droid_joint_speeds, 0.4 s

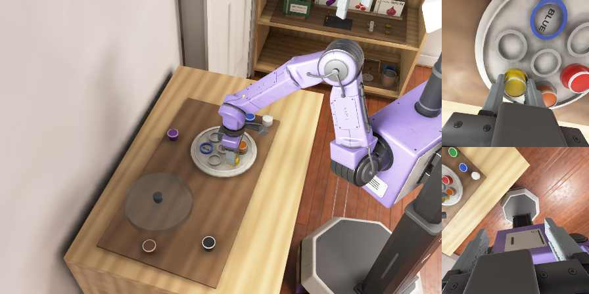R joints 168 -7 45 50 64 -158 112, 359 6 451, 0 0 -100, 0 -100 0, 94. L joints 161 -2 -29 121 28 -51 12, 392 403 45, 0 0 -100, 59 -80 0, 35. Torso joints 594. Base. Camera -292 965 1096, 53 -40 -75, -60 -80 0

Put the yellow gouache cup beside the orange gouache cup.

[0.00, 0.00, 0.00, 0.00, 0.01, -0.01, 0.01, 0.00, 0.00, 0.00, 0.00, 0.01, 0.00, 0.01, 0.00, 0.45, 0.000, 0.000, 0.000, 0.000]
